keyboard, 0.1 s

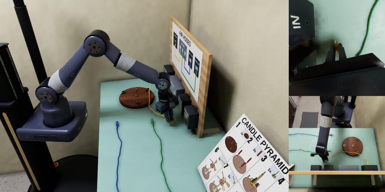R 100 737 925, 16 99 -1, -82 12 -56, 13. Base. Camera 776, -2 54 84, 100 4 0

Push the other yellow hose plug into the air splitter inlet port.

> a3 r18 w10 q4 x13
